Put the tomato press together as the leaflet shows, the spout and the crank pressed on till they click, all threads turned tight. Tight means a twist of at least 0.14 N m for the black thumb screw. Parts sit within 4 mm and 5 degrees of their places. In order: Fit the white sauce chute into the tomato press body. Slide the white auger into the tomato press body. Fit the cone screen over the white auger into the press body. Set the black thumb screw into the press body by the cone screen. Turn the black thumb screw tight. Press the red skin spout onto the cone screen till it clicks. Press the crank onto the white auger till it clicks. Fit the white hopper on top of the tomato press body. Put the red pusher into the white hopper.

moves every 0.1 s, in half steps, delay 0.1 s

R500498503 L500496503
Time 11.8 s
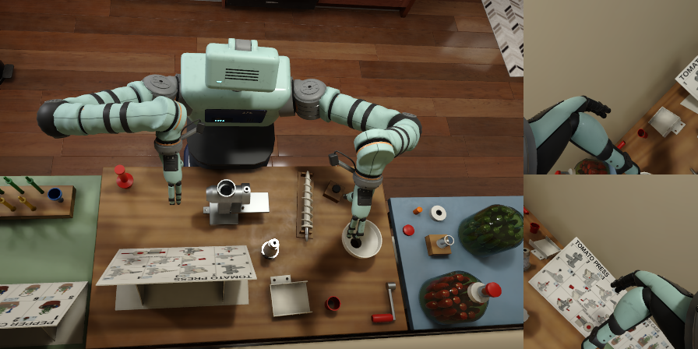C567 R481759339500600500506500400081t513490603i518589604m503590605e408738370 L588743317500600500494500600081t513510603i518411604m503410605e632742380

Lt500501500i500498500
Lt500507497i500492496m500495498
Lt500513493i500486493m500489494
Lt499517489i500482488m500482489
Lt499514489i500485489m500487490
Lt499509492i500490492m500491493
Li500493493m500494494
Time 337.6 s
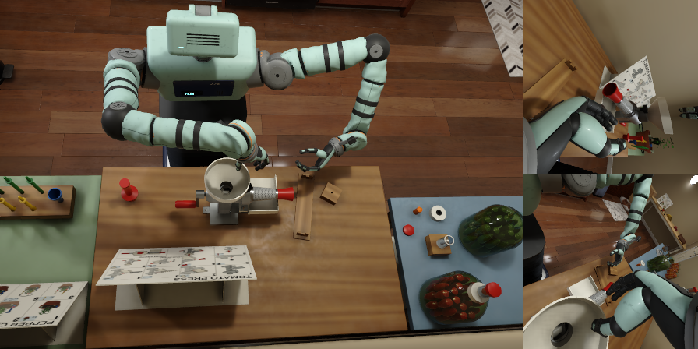C567 R526770359477597488592525531044t513511604i518568605m503568605e445733369 L574805384403476500515438577024t513479605i518442606m503443605e621749453

R401474495517496500500
R395490492518496502500
R394498494517496503500
R395504495517496503500 L499498501
R395508495517496503500
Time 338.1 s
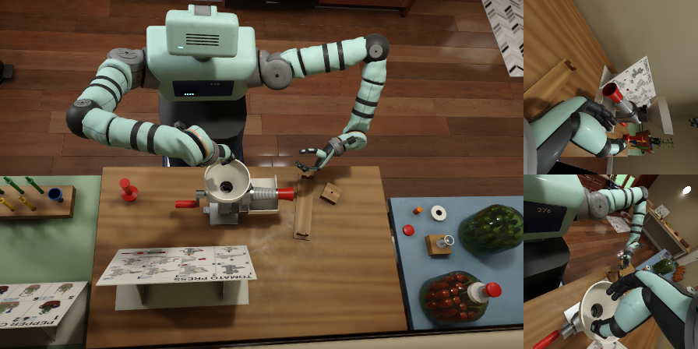C567 R500764357477597502590521538046t513510604i518569605m503569605e424734369 L573805383403476500515438577024t513479605i518442606m503443605e621749453

R394514494517496503500
R394518494517496503500
R395522495518496505500
R398526495518496505500
R401534495518496502500
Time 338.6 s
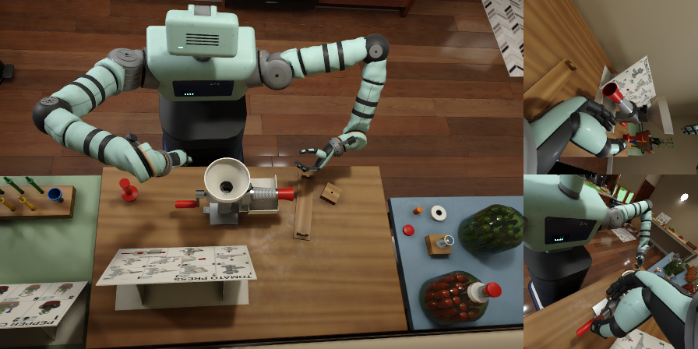C567 R469769355475595518588515545046t513510604i518569605m503569605e400741374 L573805383403476500515438577024t513479605i518442606m503443605e621749453

R405546494518496502500
R417560494517496503500
R427574496517496503500
R445584495517496503500
R462592495515494505500
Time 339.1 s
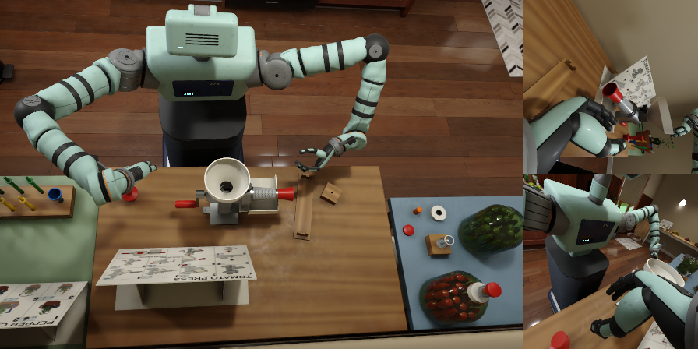C567 R448783354473591531587508549046t513510604i518569605m503569605e389748377 L573805383403476500515438577024t513479605i518442606m503443605e621749453

R473596498516494502500
R479596501516496502500e505540485
R481584507513498502500e506534486
R483570511510498502500
R488548511507498502500
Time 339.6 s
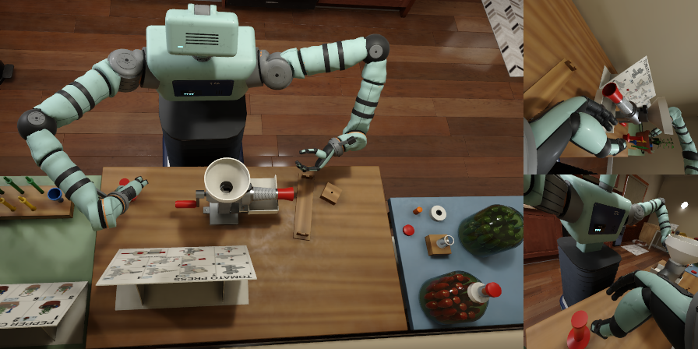C567 R440808354470585544585502553046t513510604i518569605m503569605e388758374 L573805383403476500515438577024t513479605i518442606m503443605e621749453

R491528508504498501500
R493514507
R497504506
R499500504500500500500
R497502503
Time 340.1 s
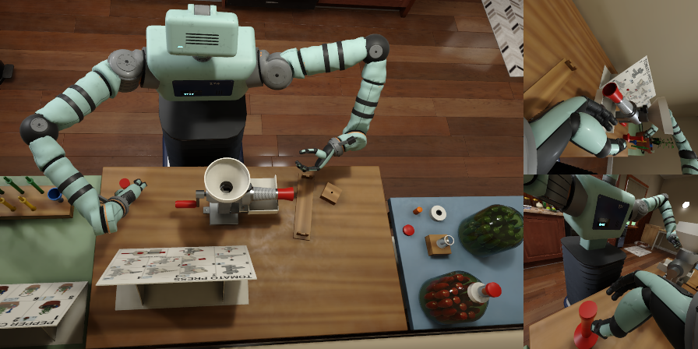C567 R438817356469583547584501555046t513510604i518569605m503569605e388762374 L573805383403476500515438577024t513479605i518442606m503443605e621749453

R496502504501500499500
R497502506
hold
hold
hold
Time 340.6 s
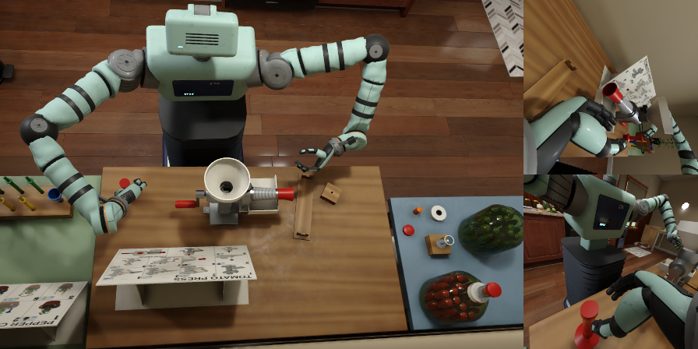C567 R438818356469582548584500555046t513510604i518569605m503569605e388763374 L573805383403476500515438577024t513479605i518442606m503443605e621749453

R491518511
R485538520
R483542522499498501500
R483538522
R487528521500500500500
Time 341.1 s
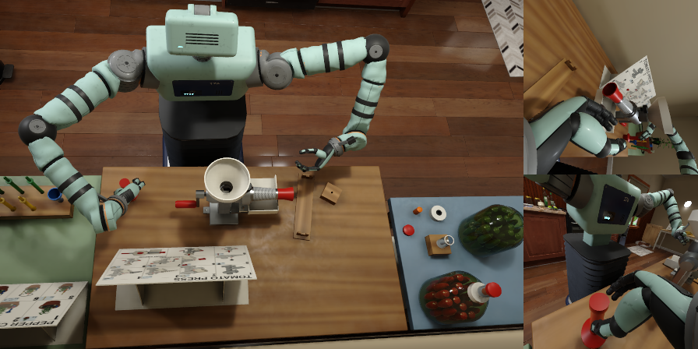C567 R435827360468582547583501555046t513510604i518569605m503569605e385766375 L573805383403476500515438577024t513479605i518442606m503443605e621749453

R491518514
R496508510
R499502504
hold
Rt500503500i500497500m500497500
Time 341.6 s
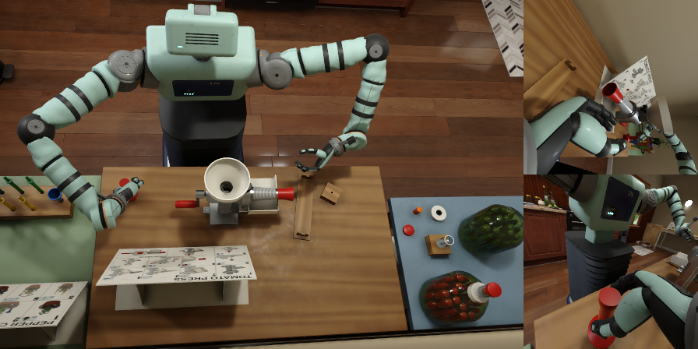C567 R433830362468582547583500555046t513510604i518569605m503569605e384768376 L573805383403476500515438577024t513479605i518442606m503443605e621749453

Rt500506500i500495500m500495500
Rm500495500
Rt500505500i500495500m500495500
Rt500504500i500495500m500495500
Rt500504500i500495500m500495500
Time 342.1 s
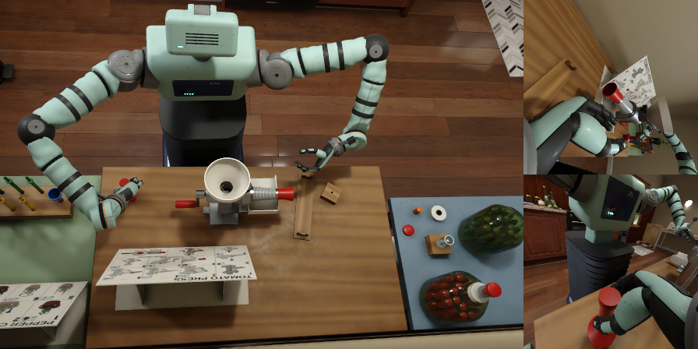C567 R433830362468582547583500555034t513516604i518563605m503563605e384768376 L573805383403476500515438577024t513479605i518442606m503443605e621749453

Rt500504500i500495500m500495500
Rt500504500i500495500m500495500
Rt500504500i500495500m500495500
Rt500504500i500495500m500495500
Rt500504500i500495500m500495500
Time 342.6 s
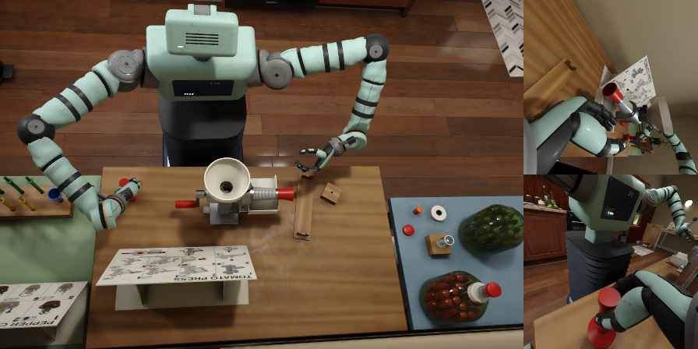C567 R433830362468582547583500555022t513521605i518555605m504556605e384768376 L573805383403476500515438577024t513479605i518442606m503443605e621749453

Rt500499500i500495500m500500499
Rt500501500i500498500m500499500
Rt500509498i499496499m500497499
Rt501518495i499492497m500494498
Rt501517495
